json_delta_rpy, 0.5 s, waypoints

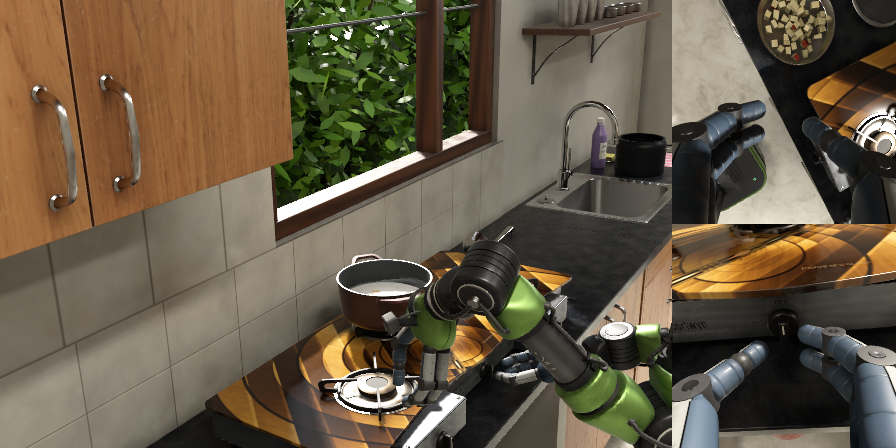R 518 -100 821, 93 1 -37, 1 -100 0, 26, tips 0 -22 146, 12 20 146, -12 21 146. L 463 400 1051, 27 13 -95, 84 -51 17, 31, tips 0 25 145, 12 -24 147, -12 -24 147. Base. Camera -41 1261 1638, 56 -77 -32, -82 -58 -4

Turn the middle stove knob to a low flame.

{"right": {"position": {"x": 26.9, "y": 0.0, "z": -10.9}, "rotation": {"roll": 0.0, "pitch": 0.0, "yaw": 0.1}, "grip": 0.21, "thumb": {"thumb_x": 0.0, "thumb_y": -0.3, "thumb_z": 0.1}, "index": {"index_x": 0.0, "index_y": 0.3, "index_z": 0.1}, "middle": {"middle_x": 0.0, "middle_y": 0.3, "middle_z": 0.1}}, "left": {"position": {"x": 0.0, "y": 0.1, "z": 0.0}, "thumb": {"thumb_x": 0.0, "thumb_y": 0.2, "thumb_z": 0.1}, "index": {"index_x": 0.0, "index_y": -0.3, "index_z": 0.1}, "middle": {"middle_x": 0.0, "middle_y": -0.5, "middle_z": 0.1}}}
